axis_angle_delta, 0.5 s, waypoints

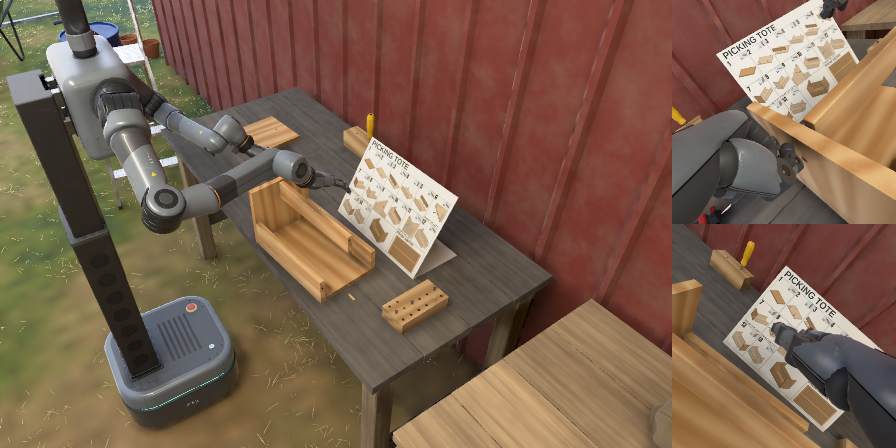R 509 -408 1038, 1 5 -100, 98 21 2, 32, tips 68 95 79, 33 139 100, 6 148 107, -21 136 105. L 466 -153 969, -6 -24 -97, -96 28 -1, 0, tips 37 -63 102, 25 -43 64, 6 -40 65, -13 -38 59. Base. Camera -92 -1528 2048, 38 65 -66, 85 -52 -1

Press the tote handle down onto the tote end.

right position: 0.4 -0.7 1.9; rotation: 0.76 0.24 -0.60 6.7; gripper: 2.8; thumb: -1.0 0.9 -0.5; index: 0.0 0.4 -0.4; middle: 0.0 0.5 -0.5; ring: -0.1 0.8 -0.8
left position: 0.0 0.0 0.0; thumb: -0.1 -0.2 -0.1; index: 0.0 0.1 0.0; middle: 0.0 0.0 0.0; ring: 0.0 0.0 0.0
base: 0.0 0.0 0.0
